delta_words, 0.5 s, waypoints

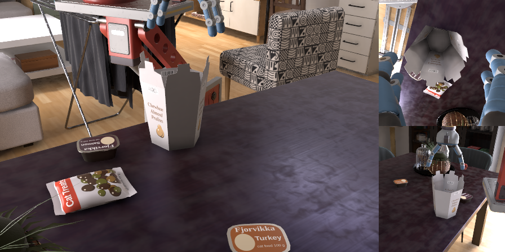R -9 182 884, 0 100 0, 87 0 -50, 126, tips 18 -74 147, 18 74 147, -18 74 147, -18 -74 147. Base. Camera 451, 0 43 90, 100 0 0

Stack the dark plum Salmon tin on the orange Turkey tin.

R right 0 tipaway 0 B628439607
